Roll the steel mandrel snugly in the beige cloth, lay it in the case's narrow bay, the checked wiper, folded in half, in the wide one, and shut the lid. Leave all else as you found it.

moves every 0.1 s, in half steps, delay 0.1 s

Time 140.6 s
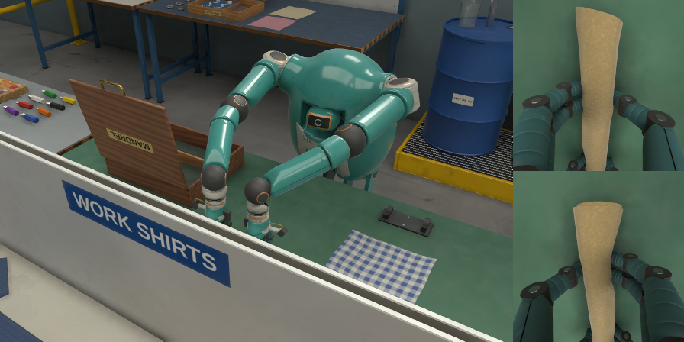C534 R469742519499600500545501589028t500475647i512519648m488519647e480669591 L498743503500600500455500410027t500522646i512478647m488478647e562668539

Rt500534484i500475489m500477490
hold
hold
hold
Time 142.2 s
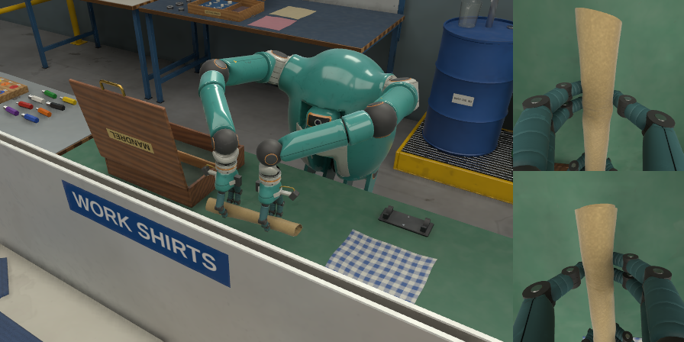C534 R478720533499600500545500589022t500480645i512519647m488520647e465644603 L507720518500600499456499410027t500522646i512478648m488478647e578647530

R540470587e468446558 L536468592e531452500
R537470589499498498500e471450559 L532468593e525454506
R521476588 L518474596502498499500e507466510
R496478584502496499500 L495476594502496499500e482474518
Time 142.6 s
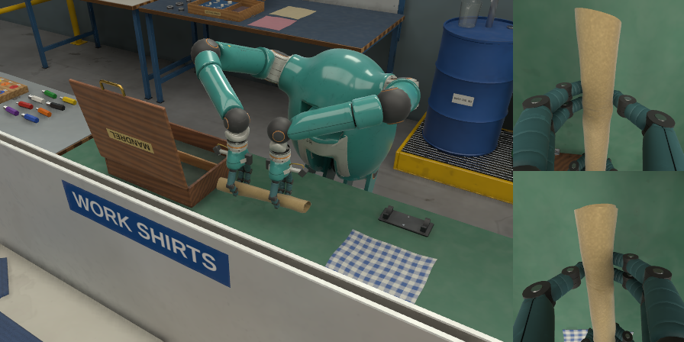C534 R485714552499600500544500590022t500480645i512519647m488520647e458632615 L514714537500600499456499410027t500522646i512478648m488478647e586637530

R469488582504492498500 L466488594504492498500e451484528
R447494579504490498500 L445492593504490498500
R437494577501488497500 L436492591503490501500
R436496578502488499500 L434492592503490501500
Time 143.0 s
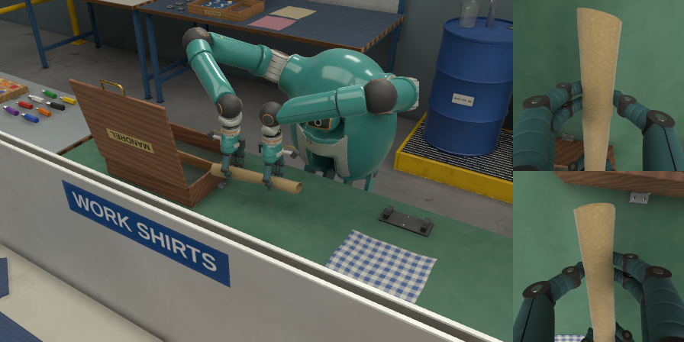C534 R477712570500600502539499592022t500480645i512519647m488520647e450628631 L507712557501600501461501408027t500522646i512478648m488478647e578633535

R436494578502488499500 L434492592503488501500
R437494577504488498500e474508588 L436492591502488499500
R437496577504488498500e482506587 L436492591503488501500
R440496574502488499500 L437492586503488501500
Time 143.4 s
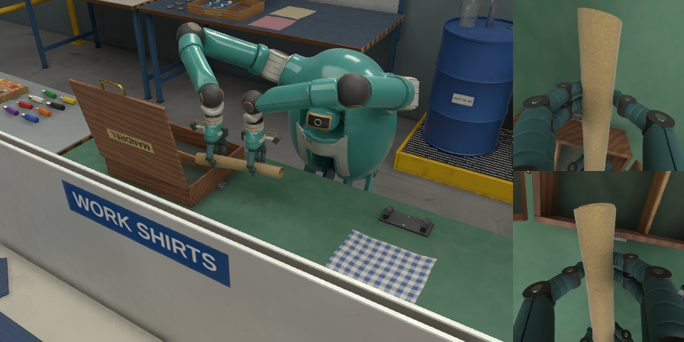C534 R463711586500600503531497595022t500480645i512519647m488520647e442629650 L494711576502600502469502405027t500522646i512478648m488478647e562633546

R455496558502490499500 L451494568503490501500
R470496539 L465492546
R486498518 L481496520
R498498505503498501500
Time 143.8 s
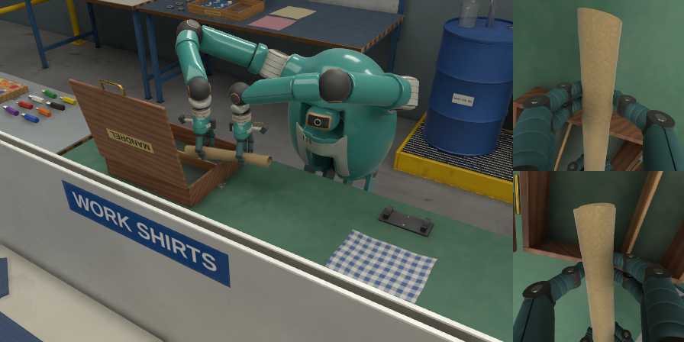C534 R454711597501600503527497596022t500480645i512519647m488520647e440632665 L486711589501600503474503403027t500522646i512478648m488478647e552635557

L496494500501498502500
L496494500
hold
hold
hold
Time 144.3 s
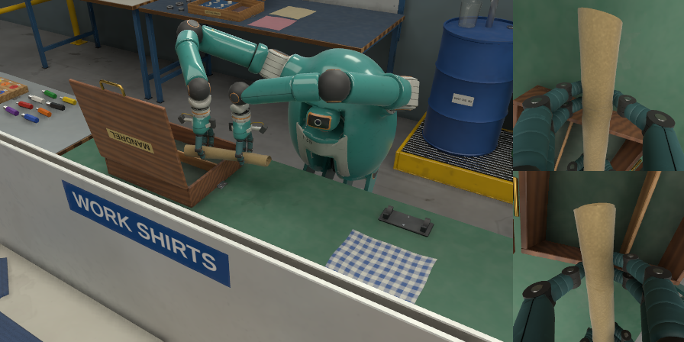C534 R454711597500600504526496596022t500480645i512519647m488520647e440632666 L485711589501600503475503403027t500522646i512478648m488478647e551635557

hold
B498498497
B492493487
B484485474
B475478461
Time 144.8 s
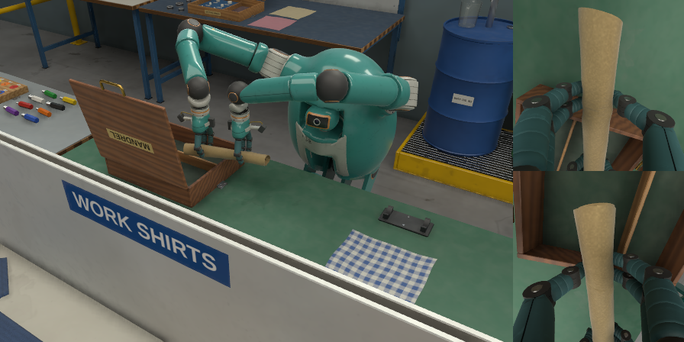C534 R452711602500600504528496596022t500480645i512519647m488520647e440632669 L484711593501600503472504404027t500522646i512478648m488478647e550635559

B469473451
B466471445
B465470444
R503498496 B466471447
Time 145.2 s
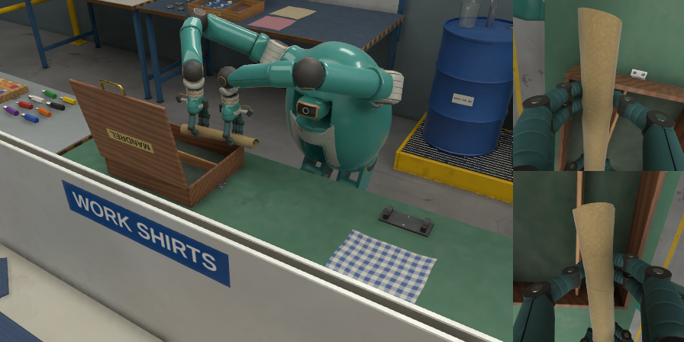C534 R445711639501600504542496591022t500480645i512519647m488520647e442632703 L475711625502600503458503409027t500522646i512478648m488478647e536635579

B471474453
B477480462
B485487475
B493494489
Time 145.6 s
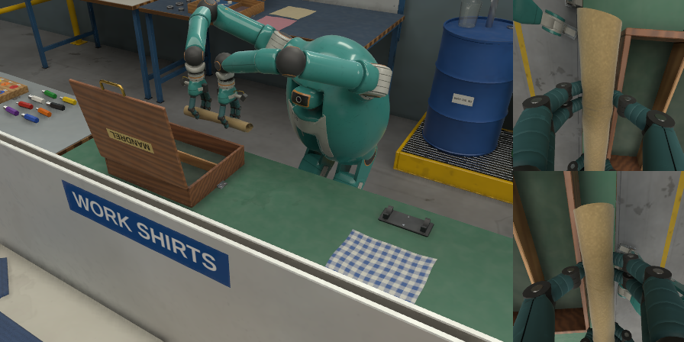C534 R443711672501600503554497584022t500480645i512519647m488520647e449632738 L471711654502600502447503415027t500522646i512478648m488478647e525635602

hold
hold
hold
hold
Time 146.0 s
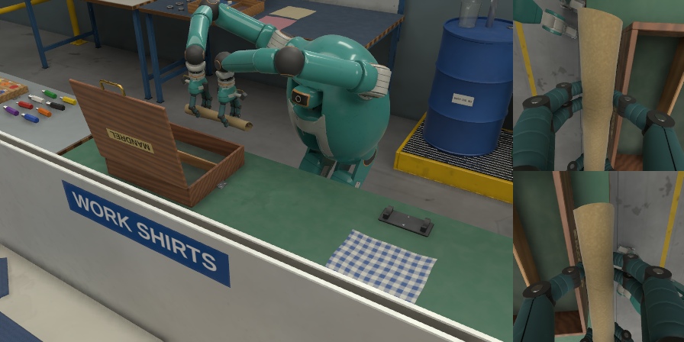C534 R443711672501600504554496584022t500480645i512519647m488520647e451632743 L471711655502600503446503416027t500522646i512478648m488478647e524635605

hold
hold
hold
R481500480 L473498482
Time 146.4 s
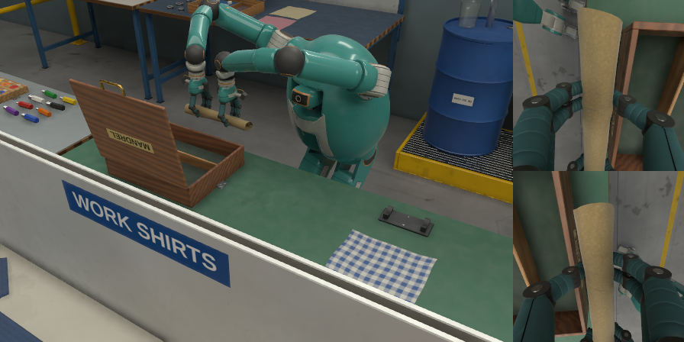C534 R443711673501600504554496584022t500480645i512519647m488520647e451632743 L471711655502600503446503416027t500522646i512478648m488478647e523635605

R461502461498498501500 L454500465
R450504451 L444502454498500501500
R450506453498500501500 L442500455
R453504454 L446500457499498503500
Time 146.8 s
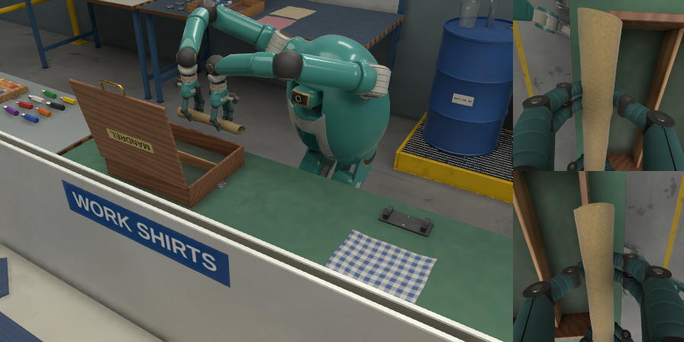C534 R435712666501600503554497584022t500480645i512519647m488520647e449632736 L462712648502600502446503416027t500522646i512478648m488478647e522638605

R453504454496498502500 L446500457497498504500
R452504452e490506447 L445500456497500504500
R457504457e491504449 L447500459
R474502470 L465498475
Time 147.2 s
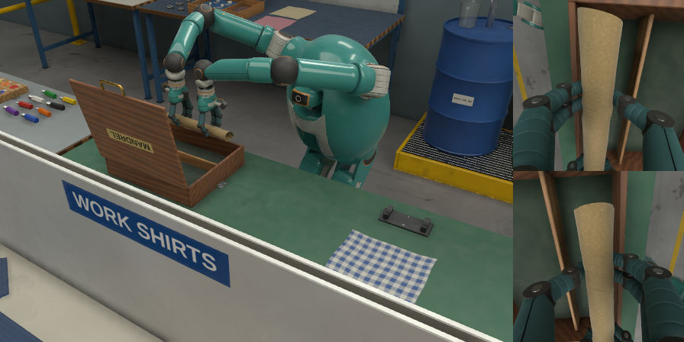C534 R424713656500600501554499584022t500480645i512519647m488520647e446634726 L452713639501600500446501416027t500522646i512478648m488478647e520644608

L487496491
hold
hold
L496496500
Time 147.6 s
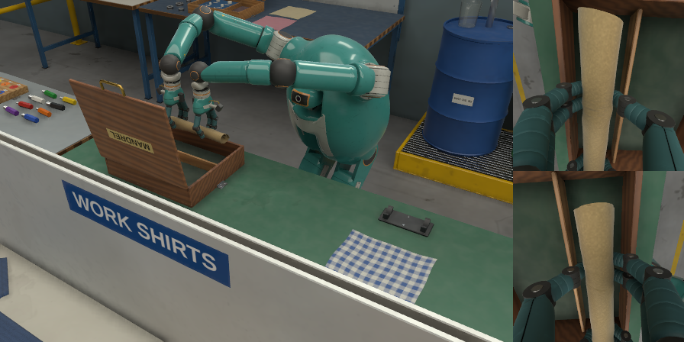C534 R422713654500600501554499584022t500480645i512519647m488520647e446635722 L450713637501600500446501416027t500522646i512478648m488478647e519647610

R502504495 L494500501
R501514497 L494510501
R501526497499498498500 L495522503
R501540497 L495536503502498499500
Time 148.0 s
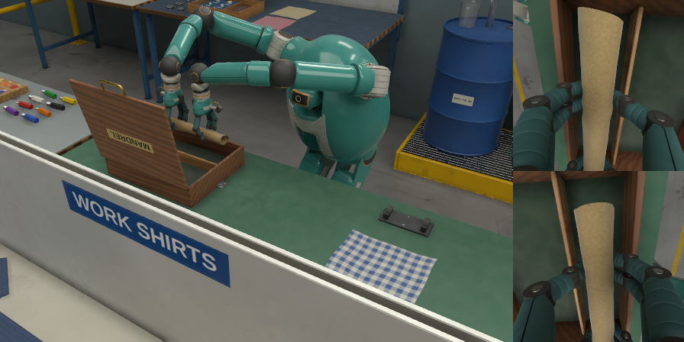C534 R421716654500600501554499584022t500480645i512519647m488520647e445635722 L449715636501600500446501416027t500522646i512478648m488478647e518648611

R501548497501498497500 L494546501
R504552498 L494550501503500501500
R504552498500498500500 L496548502
R505552497 L498548501
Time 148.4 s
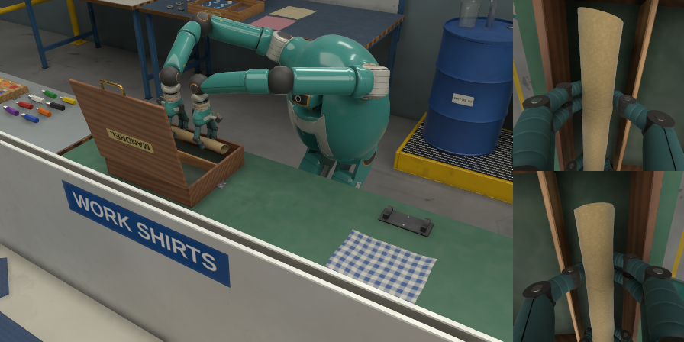C534 R421726654501600501554498584022t500480645i512519647m488520647e444640720 L449726637502600501446502416027t500522646i512478648m488477647e517654611

R505550496 L496546502
R503542496 L496538500
R503532496 L496528500
R505524496 L496520500
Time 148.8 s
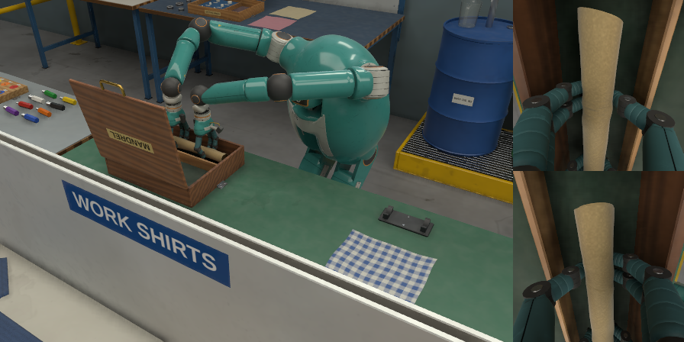C534 R421736654501600501554498584022t500480645i512519647m488520647e443644718 L449736637502600502447502415027t500522646i512478648m488478647e517660612

R505518497e498506487 L496516502
R505514497e499502489 L496510502
R505510496 L496506502
hold
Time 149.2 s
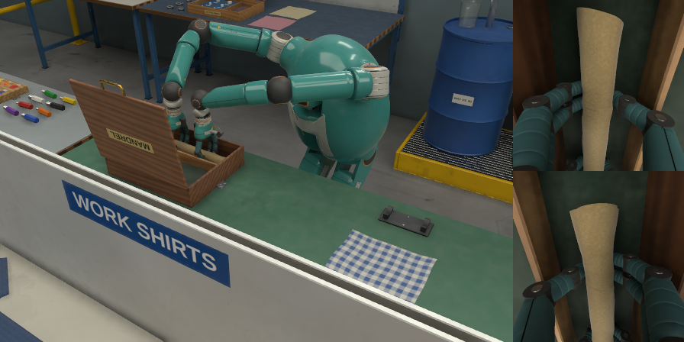C534 R421740654501600501554498584022t500480645i512519647m488520647e442646716 L449740637501600501447502415027t500522646i512478647m488478647e517663612

hold
hold
Rt500525488i500479491m500480492 L496502502t500473487i500523491m500523491
R505498497t500510495i500492496m500492496 L496498502t500487495i500511496m500511496
R505496496t500495500i500506499m500505500 Lt500504499i500497499m500498499
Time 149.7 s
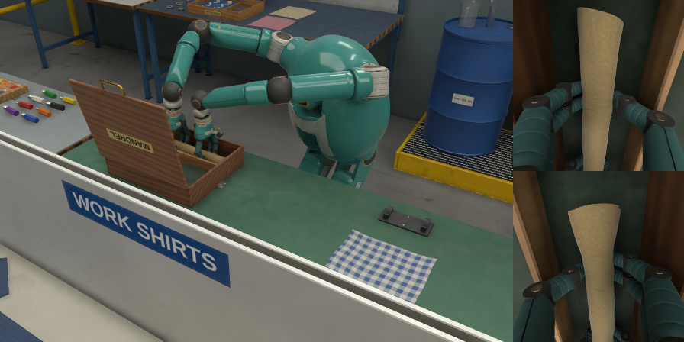C534 R421740654501600501554499584022t500480645i512519647m488520647e442646716 L449740637501600501447502415027t500521646i512478647m488477647e517663612

R503494496t500490501i500509500m500509500 L496496502t500508500i500494499m500494499
R502494499t500490501i500510500m500510500 L498494501t500509500i500493499m500493499
R501492502t500491501i500509500m500509500 L500490500t500509500i500492499m500493499
R502484504t500491500i500509500m500509500 L501482502t500510500i500492499m500492499
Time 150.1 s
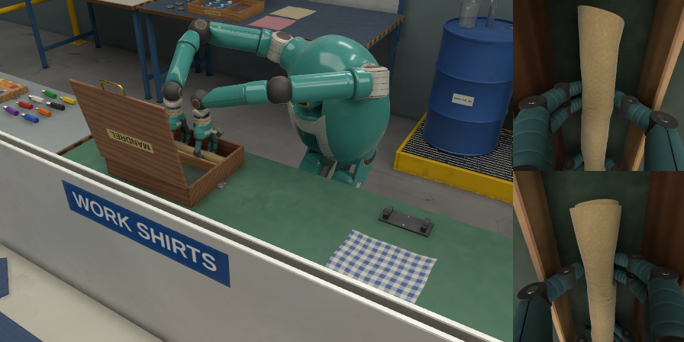C534 R421739653501600501553499585032t500475645i512524647m488524647e442646716 L448739637501600501447502415031t500524645i512476647m488476647e516663613

R502470504t500490500i500509500m500510500 L501466502t500511500i500491499m500491499
R503448505i500508500 L504448503t500509500i500492500
R500430504t500500499i500504499 L503430501t500502500m500496500
R499420503t500504500 L502420499t500497501i500499501m500499501
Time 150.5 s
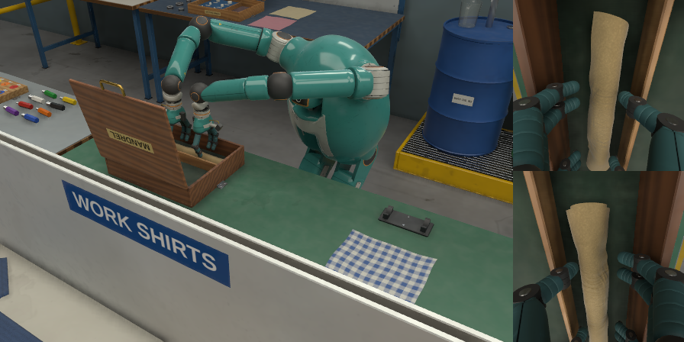C534 R422730654501600501553499585050t500465645i512533647m488532647e443643718 L448730637501600502447502415050t500535645i512468646m488468646e517659612

R498420501i500497500m500498500 L500418500t500495501i500503501m500503501
R499418498i500496500m500496500 L499418498t500496500i500504500
R500424500m500495500e511466508 L499424498i500504500m500503500
R500452500t500501500i500497500 L500452500m500502500
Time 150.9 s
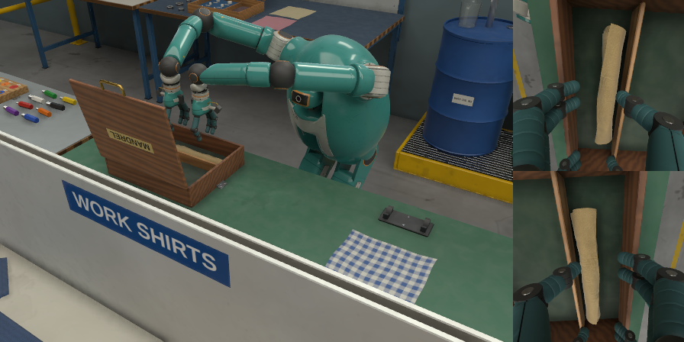C534 R422713654501600501553499585045t500469645i512531646m488532647e445636721 L448713637501600502447502415044t500531646i512469647m488470647e518649611

R500482500
L500502500
hold
hold
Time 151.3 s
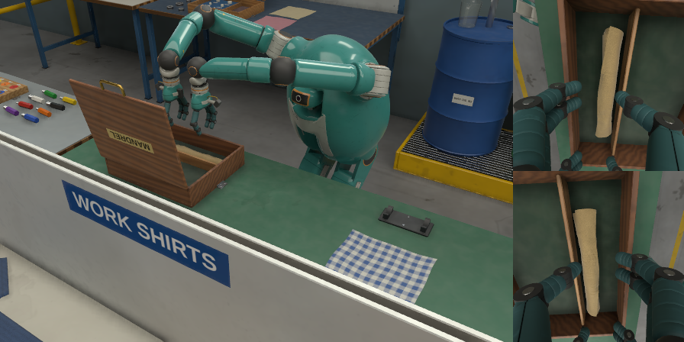C534 R422709654501600501553498585042t500470645i512529646m488529647e446633722 L448709637501600502447502415042t500530645i512471646m488471647e518646612

hold
R499498498
L501500497
R501500497
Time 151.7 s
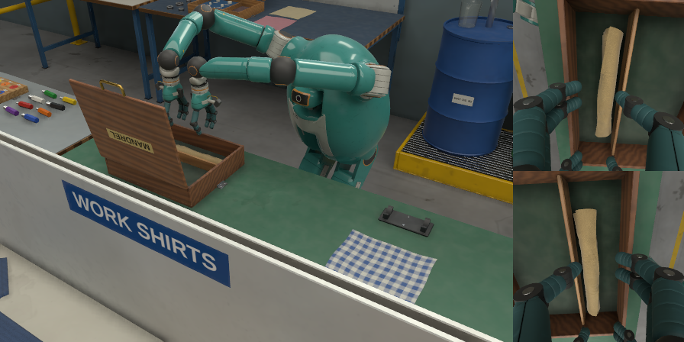C534 R422709654501600501553498585042t500470645i512529646m488529647e446633722 L448709637501600502447502416042t500530645i512471646m488471647e518646612

hold
hold
hold
R516498468500506500500 L517498456500506500500
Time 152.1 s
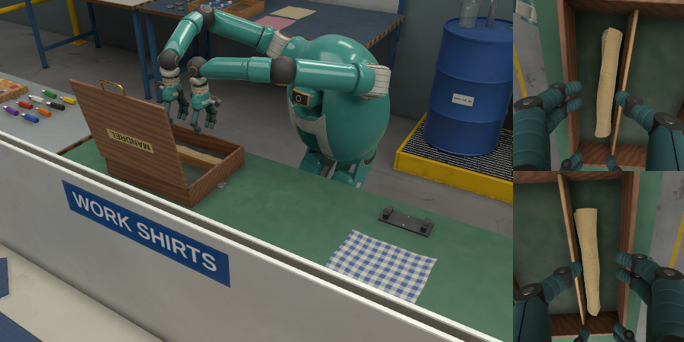C534 R422709653501600501553498585042t500470645i512529646m488529647e446633721 L448709636501600502447502415042t500530645i512471646m488471647e519646612

R531498436500512500500 L532498411500512500500
R538498419500516500500 L540498385500514500500
R539498421500516500500 L541498389500516500500
R537498424498516501500 L540496394500516500500
